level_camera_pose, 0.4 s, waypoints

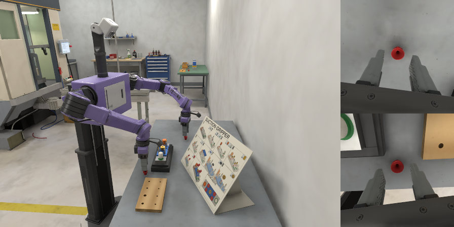R -146 635 981, 0 100 0, 4 0 -100, 46. L 94 637 1382, -1 100 0, -30 0 -95, 46. Base. Camera 689, -1 34 94, 100 2 0
R464659495500600500504500400046 L523659596499600500470500405046 B500500500

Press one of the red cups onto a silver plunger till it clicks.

R464665495 L523659596500600500469500405046
